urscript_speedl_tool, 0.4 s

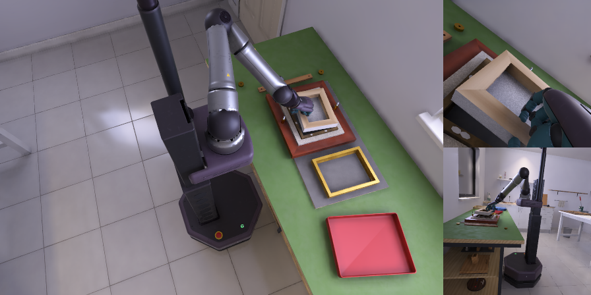R 316 1071 703, 5 100 1, 97 -5 25, 12, tips 19 30 106, 17 68 108, 6 45 62, -10 42 56, -22 42 51. Base. Camera 1989, -4 90 44, 100 4 0

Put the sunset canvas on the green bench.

speedl(in_tool([0.129, 0.007, -0.018, 0.01, 0.00, -0.05]), a=5)
rq_move(255)
set_thumb([0.000, 0.000, 0.000])
set_index([0.000, 0.000, 0.000])
set_middle([0.000, 0.000, 0.000])
set_ring([0.000, 0.000, 0.000])
set_little([0.000, 0.000, 0.000])
set_base([0.000, 0.000, 0.000])
